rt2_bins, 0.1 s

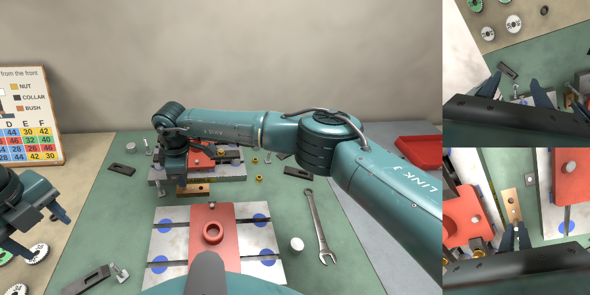R 492 83 924, 1 0 -100, -100 -1 -1, 10. L 309 311 1011, 1 0 -100, 87 -50 1, 61. Base. Camera 112 -4 1406, 72 -4 -69, -5 -100 0

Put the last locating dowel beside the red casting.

0 123 126 140 128 128 128 254 128 128 128 128 128 128 113 128 128 128
